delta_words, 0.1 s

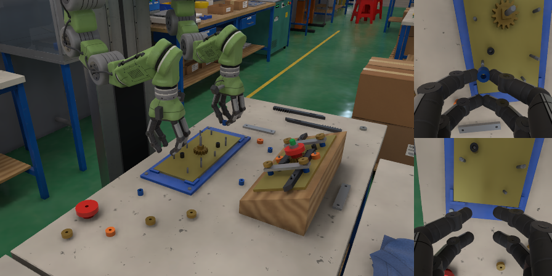R -106 487 906, 0 100 0, 92 0 -38, 26, tips 18 -21 146, 18 21 147, -18 21 147, -18 -21 147. L 71 486 1096, 0 100 0, -78 0 63, 9, tips 18 13 146, 18 -13 146, -18 -6 144, -18 6 144. Base. Camera 598, 0 45 89, 100 0 0

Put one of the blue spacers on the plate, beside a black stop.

R near 1t500500500i500500500m500500500r500500500 L near 1 tipaway 0 close 9t500489495i500517493m500510495r500490495 B501498514
